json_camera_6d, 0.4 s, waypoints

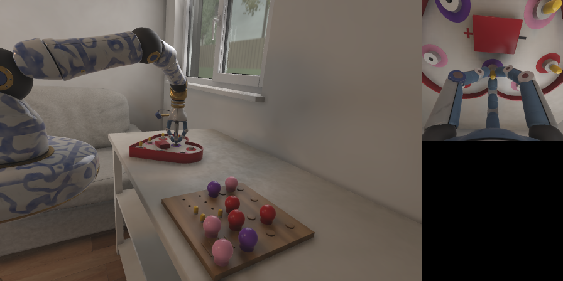R -158 -4 1048, -9 96 28, -11 -29 95, 12, tips 0 -14 145, 12 7 145, -12 7 145. Camera 352, 8 -96 -27
{"arm": {"position": [-0.158, -0.004, 1.048], "rotation": [-0.991, -0.052, -0.127, -0.107, -0.289, 0.951], "gripper": 0.012, "thumb": [0.000, -0.014, 0.145], "index": [0.012, 0.007, 0.145], "middle": [-0.012, 0.007, 0.145]}}

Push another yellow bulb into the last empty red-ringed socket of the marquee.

{"arm": {"position": [-0.156, -0.029, 1.042], "rotation": [-0.990, -0.052, -0.127, -0.107, -0.289, 0.951], "gripper": 0.024, "thumb": [0.000, -0.019, 0.146], "index": [0.016, 0.010, 0.146], "middle": [-0.017, 0.010, 0.146]}}
